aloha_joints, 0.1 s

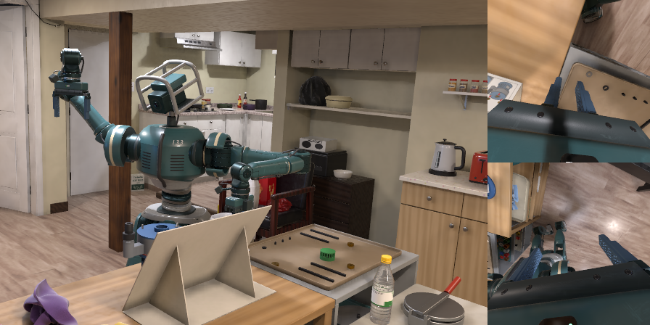R joints -1 135 41 97 -36 112 -145, 297 -292 467, 0 0 -100, 0 -100 0, 110. L joints 86 92 -88 133 -92 88 -74, 297 357 102, 1 0 -100, -91 42 -1, 28. Torso joints 406. Base. Camera 1947 684 652, -97 -19 -18, -20 98 5
[1.496, 1.611, -1.540, 2.330, -1.601, 1.531, -1.286, 0.25, -0.014, 2.349, 0.715, 1.685, -0.629, 1.954, -2.523, 1.00, 0.406, 0.000, 0.000, 0.000]

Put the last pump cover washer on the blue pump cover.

[1.457, 1.782, -1.579, 2.410, -1.644, 1.468, -1.470, 0.25, -0.016, 2.359, 0.719, 1.664, -0.625, 1.965, -2.529, 1.00, 0.401, 0.000, 0.000, 0.000]
